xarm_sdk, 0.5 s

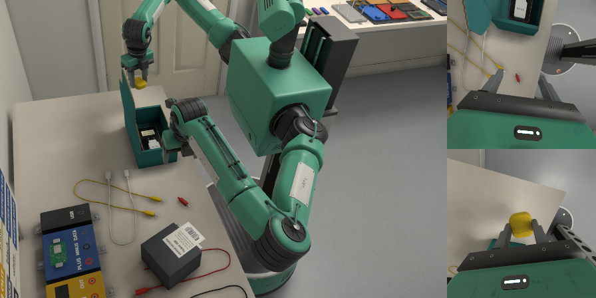R 429 -313 94, -1 0 -100, -92 -40 1, 45. L 412 155 158, -1 -24 -97, -100 0 1, 78. Base. Camera 672 893 979, -34 -63 -70, -92 36 12
right.set_servo_cartesian([429.2, -313.5, 94.3, 179.7, 0.1, -66.2])
right.set_gripper_position(346)
left.set_servo_cartesian([411.9, 154.8, 158.0, 179.5, -13.8, -89.9])
left.set_gripper_position(605)
base.move(0.0, 0.0, 0.0)

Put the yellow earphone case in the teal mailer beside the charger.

right.set_servo_cartesian([430.0, -313.5, 142.1, 179.4, 0.0, -76.0])
right.set_gripper_position(261)
left.set_servo_cartesian([411.9, 154.7, 158.2, 179.5, -13.8, -89.9])
